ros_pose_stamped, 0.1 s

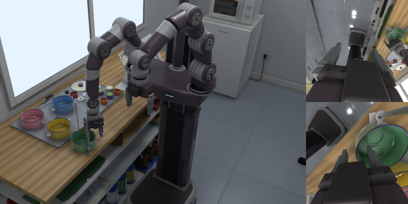R 359 -254 44, 3 3 -100, 87 -50 1, 60. L 410 57 387, 0 0 -100, 0 -100 0, 94. Base. Camera 1352 652 1174, -72 -41 -56, -51 86 4
right_pose: {position: {x: 0.3590, y: -0.2542, z: 0.0438}, orientation: {x: -0.866, y: -0.499, z: -0.022, w: 0.004}}
right_gripper: {position: 0.0601}
left_pose: {position: {x: 0.4099, y: 0.0573, z: 0.3868}, orientation: {x: -1.000, y: 0.000, z: 0.001, w: 0.001}}
left_gripper: {position: 0.0940}
base: {forward: 0.0000, left: 0.0000, turn_left: 0.000}

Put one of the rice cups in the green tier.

right_pose: {position: {x: 0.3595, y: -0.2543, z: 0.0499}, orientation: {x: -0.866, y: -0.499, z: -0.020, w: 0.003}}
left_pose: {position: {x: 0.4101, y: 0.0574, z: 0.3867}, orientation: {x: -1.000, y: 0.000, z: 0.001, w: 0.000}}
